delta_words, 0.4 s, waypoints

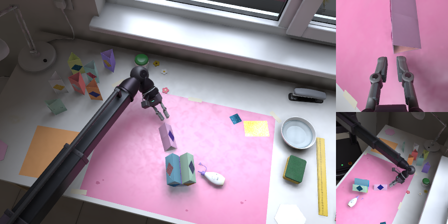R 2 1132 532, 50 59 -63, -84 50 -21, 13. Camera 1174, 1 90 44, 100 -1 0

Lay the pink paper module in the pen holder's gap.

R down 14 tipaway 0
